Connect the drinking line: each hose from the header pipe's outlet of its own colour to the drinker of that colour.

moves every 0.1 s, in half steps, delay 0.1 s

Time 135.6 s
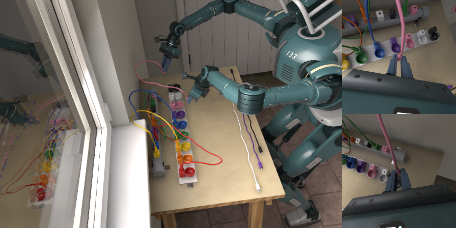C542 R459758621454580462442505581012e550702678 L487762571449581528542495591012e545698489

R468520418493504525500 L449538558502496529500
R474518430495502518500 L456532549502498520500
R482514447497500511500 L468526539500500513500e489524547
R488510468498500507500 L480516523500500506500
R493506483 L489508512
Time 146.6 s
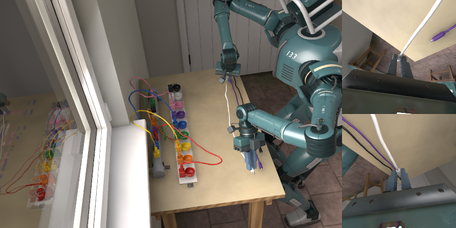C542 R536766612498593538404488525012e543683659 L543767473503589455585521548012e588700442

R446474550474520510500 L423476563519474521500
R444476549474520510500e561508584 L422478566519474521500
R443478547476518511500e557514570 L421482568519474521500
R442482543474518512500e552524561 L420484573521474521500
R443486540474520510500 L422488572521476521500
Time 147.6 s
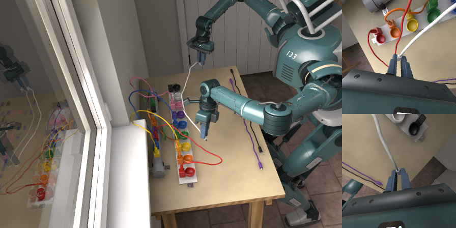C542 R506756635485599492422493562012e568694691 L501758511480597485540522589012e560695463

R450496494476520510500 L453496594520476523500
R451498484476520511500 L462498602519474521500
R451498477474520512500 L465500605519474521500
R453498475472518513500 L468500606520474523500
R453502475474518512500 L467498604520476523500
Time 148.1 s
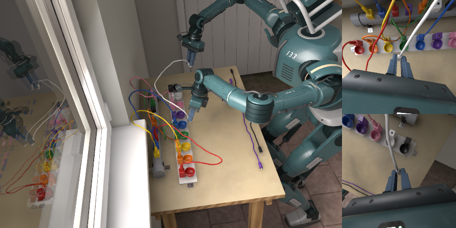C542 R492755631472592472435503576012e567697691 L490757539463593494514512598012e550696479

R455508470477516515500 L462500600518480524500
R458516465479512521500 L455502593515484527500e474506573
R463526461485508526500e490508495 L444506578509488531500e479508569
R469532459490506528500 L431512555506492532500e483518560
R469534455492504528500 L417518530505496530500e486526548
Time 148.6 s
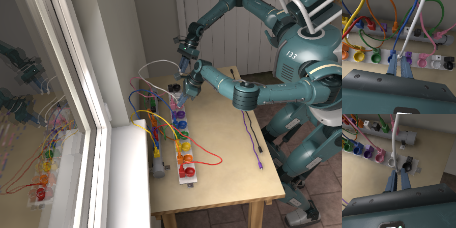C542 R481760621452579462442504581012e564699689 L476758561441581497499502600012e543700498

R473536458492502523500 L413522510502496527500
R476534463495502516500 L423522501501498518500
R482526468497500509500 L441516497501500510500
R489518478499500504500 L461510495500500506500
R495512489 L478506496
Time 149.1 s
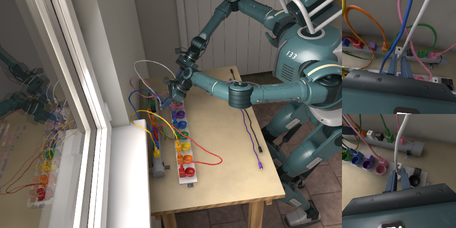C542 R476768612442570459442501582012e557703685 L458763562430571497496500600012e541707506

R496506495 L489502497
R497504497
hold
hold
hold
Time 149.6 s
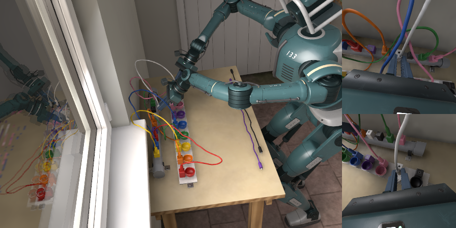C542 R475769611442570459442500582012e556703684 L457763562430571497497501600012e541707506

hold
hold
R484506488 L477506501
R468512476 L458514500
R468516476 L463518501
R479514486501500502500 L477514501
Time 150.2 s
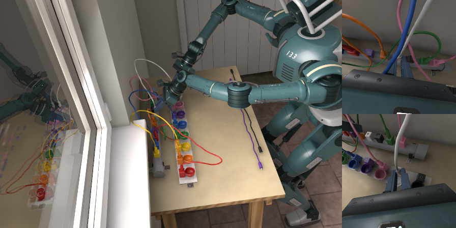C542 R470772607442571459442501582012e551704679 L450766562430571497496501600012e540710511

R491512492 L490510501
R498514499 L496512501
R501518502501500498500 L498518501499500498500
R503524503503502495500 L501526498501498496500
R504540505504502493500e491506490 L501538496500498494500
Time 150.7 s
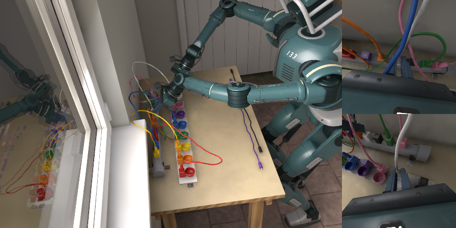C542 R469774606442570459443500582012e550706678 L449768562430571497496500600012e540713513

R505554509507502489500e487504485 L501550496499498490500
R507568510508502485500 L500564494500498485500
R508580512509504483500 L502568493499498484500
R508578512 L502570493
R508568512 L502566493
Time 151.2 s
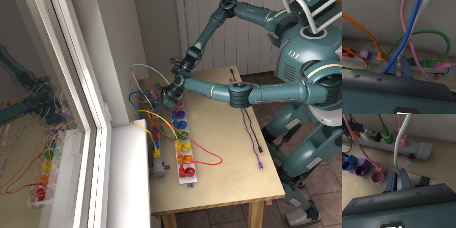C542 R469776606441571460444500583012e548706676 L449770562430571497496500600012e541715515

R505546509505500490500 L501546496499500490500
R504520505503498495500 L501524496498500494500
R501506502501498498500 L501510498497500497500
R501496502500498500500 L499502498498500499500
R501494502 L499500498
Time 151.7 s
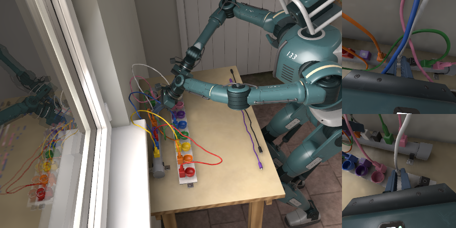C542 R469776606442570459443500582012e550707678 L449770562429571497497501600012e540714513

hold
hold
L499498498
L499496498
hold
hold
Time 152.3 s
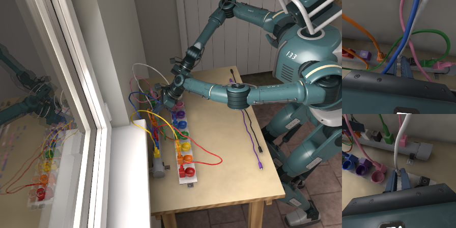C542 R469776606442570459442500582012e550707678 L449770562430571497497501600012e540714513

R500498500
hold
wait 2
R500498500500500500512 L499496498500500500512
hold
R502500499
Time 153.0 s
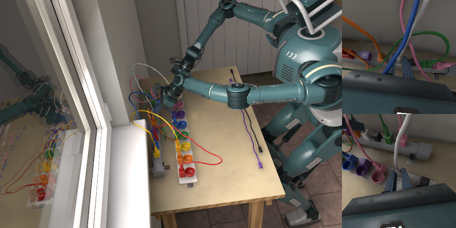C542 R469776606442570459442500582023e549706678 L449769561430571497497501600024e540713513

hold
R503498503 L507498502
R511484509 L517486501
R524472516 L534474500
R539460524504498499500 L559464501497504497500
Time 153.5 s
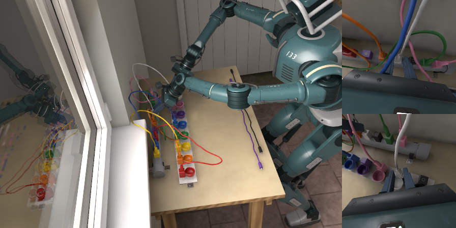C542 R472773608442570459442500582024e552705680 L453766562430571497497501600024e540710509

R549458529509496495500 L580464501491508492500
R554468527515492493500 L597472502485512486500
R555486521520488490500 L604486497483516480500
R551500518525486486500 L600496486480520477500
R550506514529484485500 L592502474478522475500e512466465
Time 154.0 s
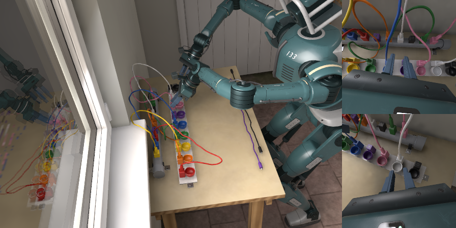C542 R485766615450580466436492576024e561700687 L477760561440580496510513599024e543700498

R550506512529484487500e502492499 L579508459478522475500
R550506512528484487500 L568510450480520475500
R550508512527484485500 L564514443480520475500
R548506513527484485500 L566514442478522475500
R548506513528486487500 L565512440478522475500
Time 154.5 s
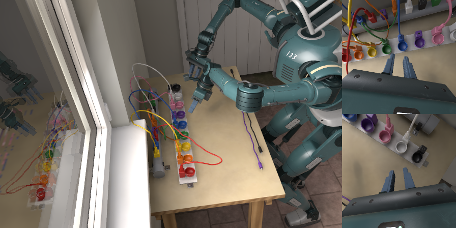C542 R499768618465592483424483562024e561697687 L497762549457590490533526591024e547695486

R548506513528486487500 L563510441478522475500
R548504513528484487500 L562512441478520475500
R548504514528484487500 L563512441478520475500
R548504514529484487500 L563510441478520475500
R548504514529486485500e483496484 L562510443480522475500
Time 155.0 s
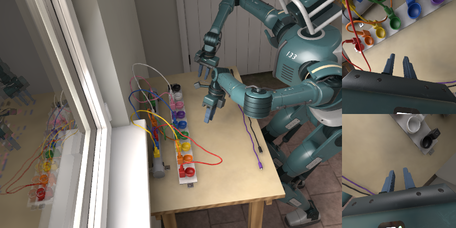C542 R512769622476597504414477545024e559694684 L514765533475594479557532576024e552693477

R546504515527486485500 L562510441480522475500
R548504514528486487500 L563508441478520475500
R548502514528484487500 L563508441478520475500
R546500513528484487500 L562508441478520477500e517492480
R546502513527486485500 L562508441478520477500e517492480
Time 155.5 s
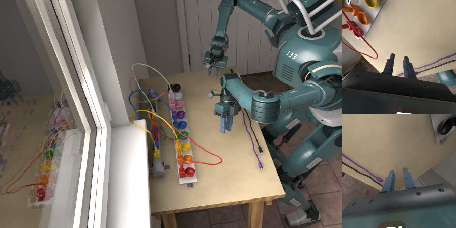C542 R525770626486596526406479527024e554692679 L531768518491593464577530556024e557691469

R546502515527486485500 L562506441478522475500e515496481
R546500515528484487500 L560508442480522475500e515498481
R546500513528484487500 L559508440480520477500
R546500513528486487500 L561506439478520477500
R546500513528486487500 L560506442478520477500
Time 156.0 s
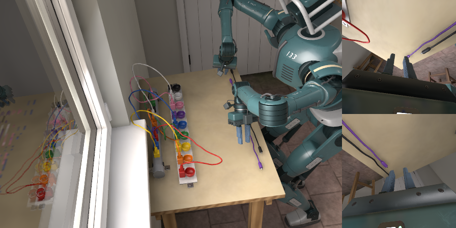C542 R537770630492587549401486508024e548689670 L548769501502585448592519534024e561691464

R542502514528486487500e471492452 L556508445478520477500
R535510512527486485500 L550514451478520475500
R526520509525486486500 L537524464480520477500
R514528506522488489500 L521528479483518480500
R506524505515492493500 L510526491488512487500
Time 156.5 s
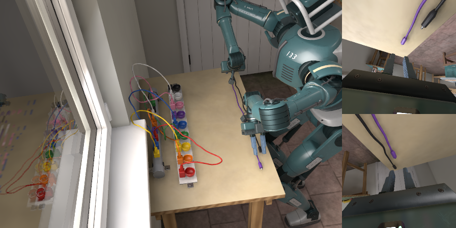C542 R546774633493574567400497493024e539691657 L559774490507573432599503514024e560695464

R501516502509496495500 L503518497493506492500
R500510500 L500510500497504497500
R500504500502498499500
hold
hold
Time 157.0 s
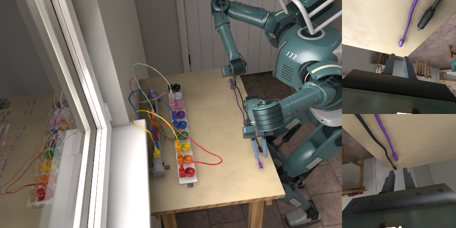C542 R546777633493571570400500491024e537693654 L560777490507570429600500510024e557697466

R499524498 L498522499
R499546496 L498544499
R499546496 L498544499
R499534498 L498530501
R500518500 L500520500
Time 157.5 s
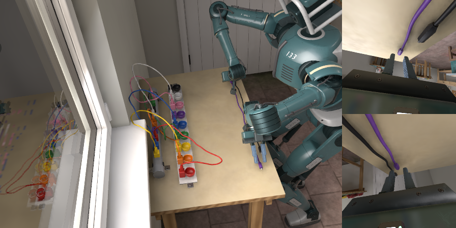C542 R546785632493571570400500491024e535700651 L559785490507570429599500510024e555702468

R498508501 L500518500
R498504499 L500514500
R498506499 L500508500
R500508500 L500506500
R500510500
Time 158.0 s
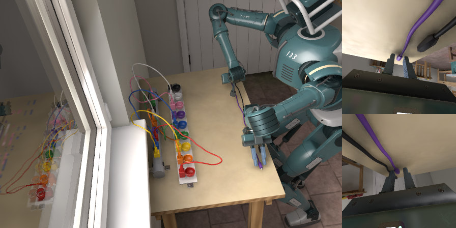C542 R545787632493571570400500491024e534701650 L559788490507570429599500510024e554705468

R500508500 L501502502
hold
hold
R500502500500500500476 L500502500502500499476
hold
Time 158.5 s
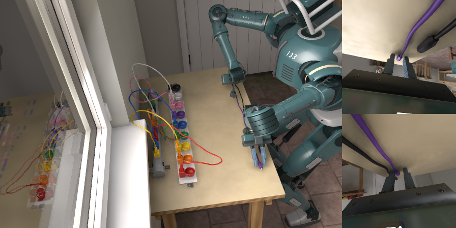C542 R545788632493571570400499491018e534702650 L560788490507570429600500510021e554705468

L498502501
L496502501500498500500
hold
hold
R502488499494502502500 L498488501503498503500
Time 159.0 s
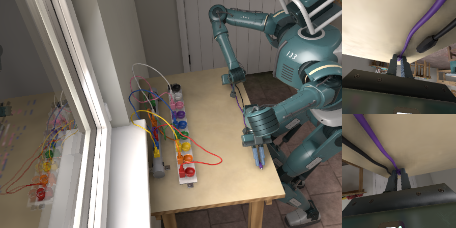C542 R545788632493571571400499491011e534702650 L560788490508570429599499511012e554705468

R502472499490506503500 L498472501505494509500
R501454498485510505500 L501452502509486514500
R499444496481514506500 L499442502512478517500e537452464
R499444496478518509500 L497444503515474521500
R497452497476520510500 L495452506515474521500
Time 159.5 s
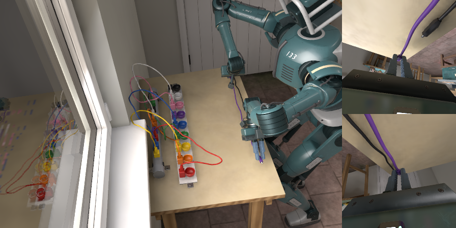C542 R545776631496580559400493502011e542692663 L559776490508578437596511526012e562696461

R495460497476520510500 L487460506515474521500
R489462497476518510500 L476462505515474523500
R476464497476518510500e550484554 L457466505517474522500
R465468496476518510500e546492547 L439472506517474522500
R457472496474520510500e545498543 L423476507515474523500
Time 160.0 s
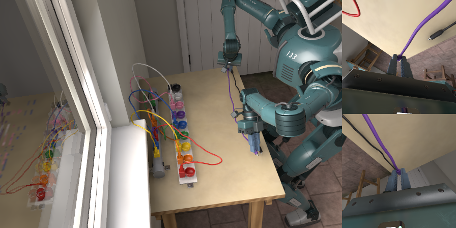C542 R540766630497592540403487521011e555688678 L550767492505588452583523551012e572691453

R453474498474520510500e539506538 L415478509516474524500
R451476496474518510500 L413480510516474524500
R450478492476518510500 L414480512515474523500
R449480491476520510500 L415484516517474522500
R450484488474520510500 L414488518518474524500
